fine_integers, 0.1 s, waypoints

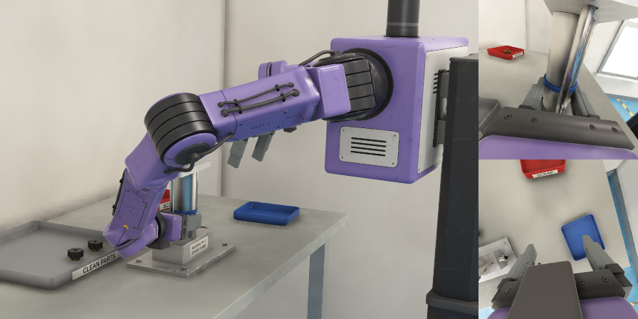R 467 -174 982, 35 -3 -94, -10 -100 0, 94. L 447 133 904, 6 -99 -12, -100 -6 0, 50. Base. Camera -411 1482 1348, 47 -86 -19, -88 -48 3
46734,-17401,98228,30710,-1484,5514,9394,44699,13325,90444,13458,-12646,11970,4981,0,0,0

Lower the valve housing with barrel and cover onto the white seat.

46701,-17354,98298,30654,-1477,5587,9394,44585,13276,90326,13387,-12606,12020,6581,0,-1,-3
